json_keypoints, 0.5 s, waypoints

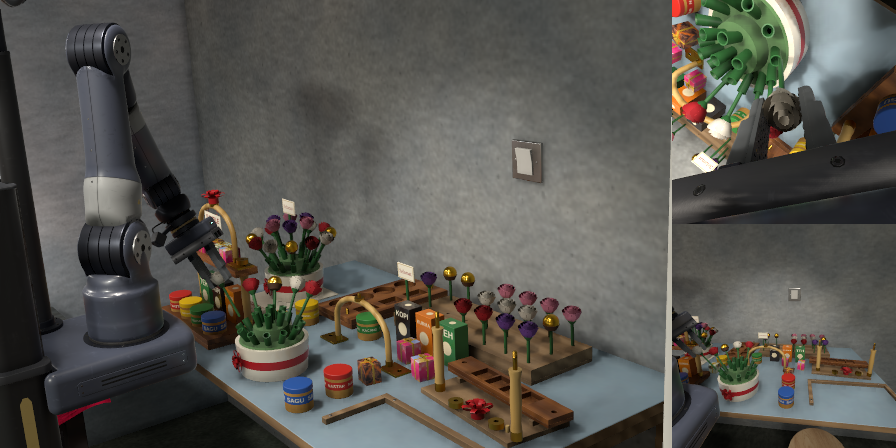R 286 33 1004, 30 -40 -87, -56 66 -50, 27. Base. Camera -514 -1550 1557, 56 79 -25, 81 -59 -7
{"arm": {"points": [249.2, 80.2, 1108.0, 298.9, 16.8, 1016.0, 272.5, 48.2, 992.3]}, "base": [0.0, 0.0, 0.000]}

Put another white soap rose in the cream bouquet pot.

{"arm": {"points": [257.3, 75.5, 1105.1, 306.1, 14.3, 1011.8, 282.5, 41.8, 990.8]}, "base": [0.1, 0.0, 0.000]}
